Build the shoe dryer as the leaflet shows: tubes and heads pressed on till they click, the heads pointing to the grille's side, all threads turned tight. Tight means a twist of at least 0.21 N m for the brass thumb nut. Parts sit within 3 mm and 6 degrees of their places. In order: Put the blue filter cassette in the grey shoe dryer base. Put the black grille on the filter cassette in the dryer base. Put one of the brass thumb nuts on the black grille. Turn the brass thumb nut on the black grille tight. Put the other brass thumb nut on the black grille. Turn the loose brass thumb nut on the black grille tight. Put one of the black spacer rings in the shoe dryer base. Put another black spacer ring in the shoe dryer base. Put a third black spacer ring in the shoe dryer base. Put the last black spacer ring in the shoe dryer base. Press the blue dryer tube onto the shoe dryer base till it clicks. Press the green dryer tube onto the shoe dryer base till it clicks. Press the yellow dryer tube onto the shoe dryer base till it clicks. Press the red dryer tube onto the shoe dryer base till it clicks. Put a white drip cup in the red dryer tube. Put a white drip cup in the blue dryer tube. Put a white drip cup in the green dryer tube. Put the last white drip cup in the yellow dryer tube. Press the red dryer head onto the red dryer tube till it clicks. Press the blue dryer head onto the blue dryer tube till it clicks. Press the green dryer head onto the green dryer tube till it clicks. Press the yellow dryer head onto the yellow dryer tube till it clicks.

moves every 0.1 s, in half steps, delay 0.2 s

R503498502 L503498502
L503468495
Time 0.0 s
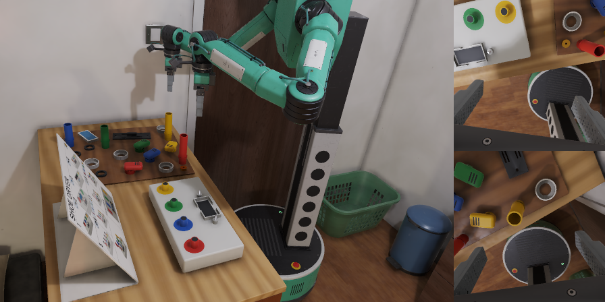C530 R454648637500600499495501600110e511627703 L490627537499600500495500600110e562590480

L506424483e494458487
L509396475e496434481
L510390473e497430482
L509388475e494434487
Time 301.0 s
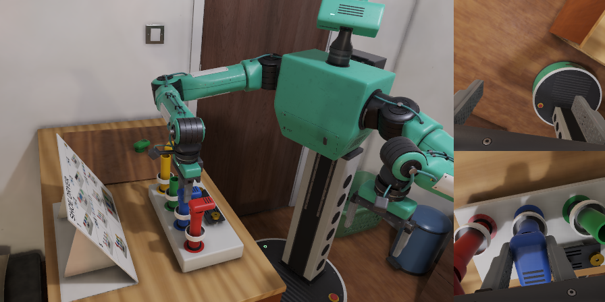C530 R485670470500600500460500592040e461624559 L599644409500600499430500572110e685621415

R502494501
hold
hold
hold
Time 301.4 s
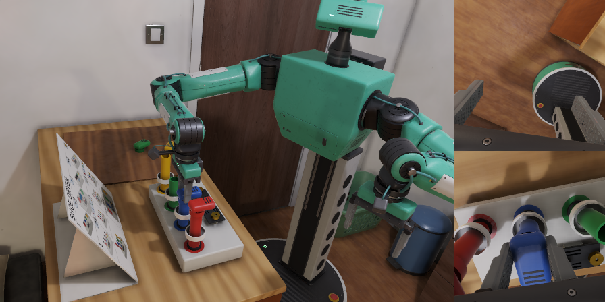C530 R485670470501600500460500592040e461624560 L599644409500600499430500572110e685621415

hold
R502494501499500502516
hold
hold
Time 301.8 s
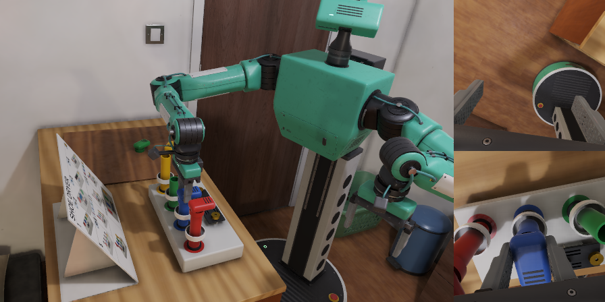C530 R485670470500600500460500592040e461624559 L599644409500600499430501572110e685620415

hold
R500498504
hold
hold
hold
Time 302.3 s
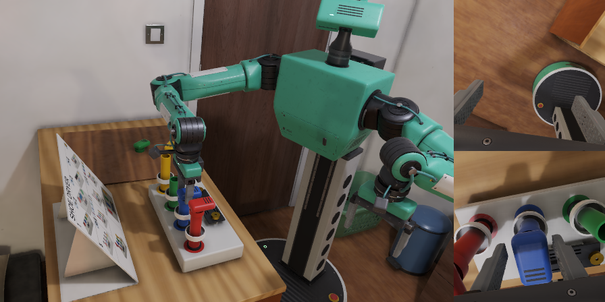C530 R486669470500600500460500592056e461623559 L599644409500600499430500572110e685620415

R501500503
hold
R500500504
R499500506
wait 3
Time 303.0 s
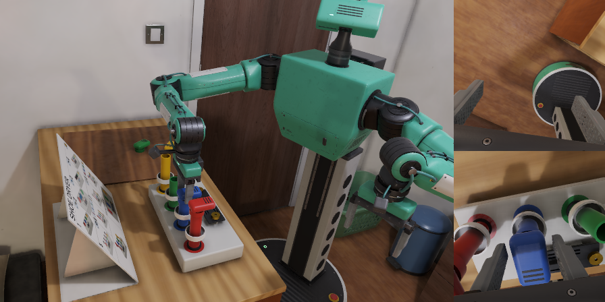C530 R485669471500600500460500592056e461623560 L599644409500600499430500572110e685620415

R499470506e498478496
R495444511500498500500
R487448532500496500500
R476470558500494500510
R463482581498490499500
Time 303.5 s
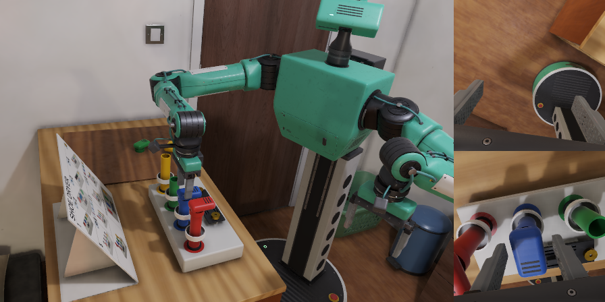C530 R485663471500600500459500591056e460620560 L599644409500600499430500572110e685620415

R456488597501488498500
R456492604501488498500
R456494604500488500500
R457496603500486500500e495490606
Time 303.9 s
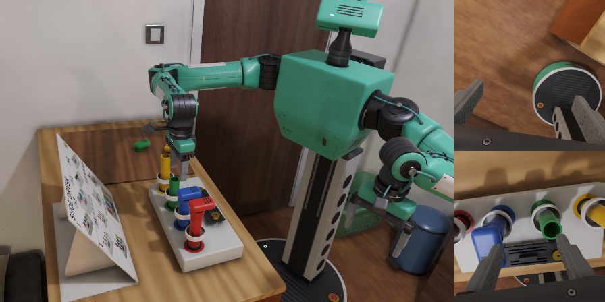C530 R478659487500600500453500588066e456618577 L599644409500600499430500572110e685620415

R455496602501486498500e502490603
R454498603501488498500e508488604
R454500603502488501500
R456504600502488501500
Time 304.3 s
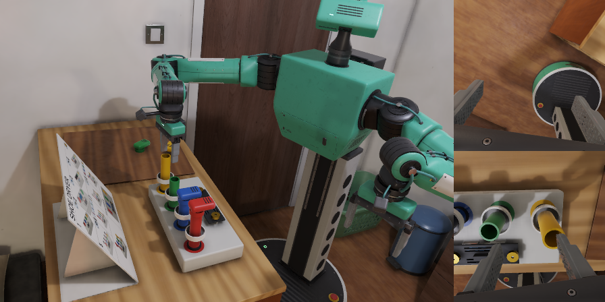C530 R468658509500600499445501583066e454617601 L599644409500600499430500572110e686620415

R457514598501488498500
R458528597501488498500
R460540593500488500500
R461546592500488500500
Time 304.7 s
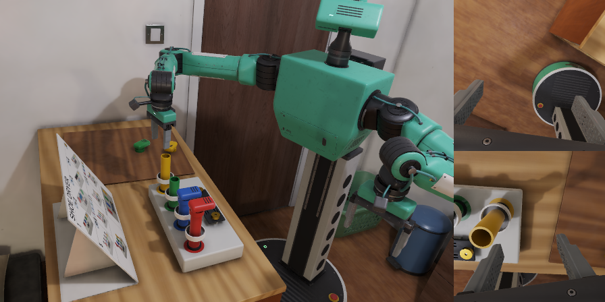C530 R458659531500600500437500578066e459615624 L599644409500600499430500572110e685621415

R461546592500490500500
R461544592500490500500
R460546593500488500500
R460546590500488500500
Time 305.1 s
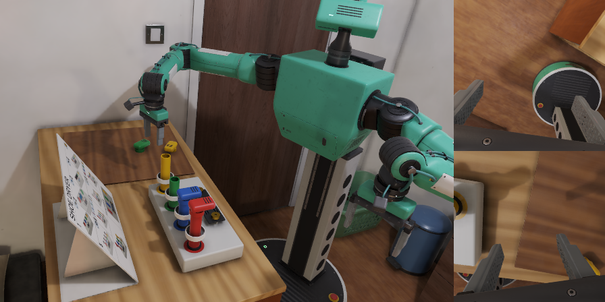C530 R449669551500600500430500572066e467614643 L599644409500600499430501572110e685621415

R460546590501490498500
R461546592500490500500
R461546592500488500500
R463544590500488500500
